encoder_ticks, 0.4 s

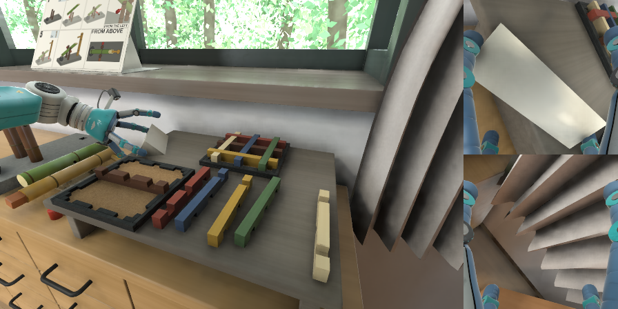R joints 8 -3 4 138 10 -88 82, 456 -246 180, 78 18 -59, 20 -98 -4, 126, tips 0 -73 123, 72 0 123, 0 72 123, -72 0 123. L joints 38 49 -19 52 -64 67 -86, 597 381 106, 43 -77 -48, 22 -43 88, 126, tips 0 72 123, 68 0 125, 0 -73 123, -68 0 125. Torso joints 316. Base. Camera 166 26 316, 86 26 -44, 29 -96 0
2139,2019,2094,3623,2161,1041,2975,126,0,-73,123,72,0,123,0,72,123,-72,0,123,2482,2606,1827,2640,1320,2813,1074,126,0,72,123,68,0,125,0,-73,123,-68,0,125,316,0,0,2048

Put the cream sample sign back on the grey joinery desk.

2139,2019,2094,3622,2161,1041,2975,126,0,-73,123,72,0,123,0,72,123,-72,0,123,2480,2590,1841,2606,1340,2829,1032,126,0,72,123,68,0,125,0,-73,123,-70,0,125,316,0,0,2048
